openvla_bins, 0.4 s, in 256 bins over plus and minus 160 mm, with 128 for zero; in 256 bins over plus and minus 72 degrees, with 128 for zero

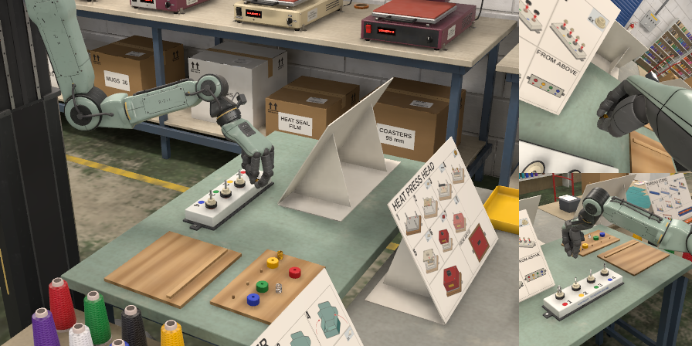R -6 16 1974, 3 90 43, 77 26 -59, 3, tips 20 45 149, 31 65 150, 7 69 149, -13 50 71. Base. Camera 988, -2 -90 -43

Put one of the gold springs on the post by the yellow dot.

102 99 182 128 128 128 1 128 128 128 128 128 128 128 128 128 128 128 128 128 128 128
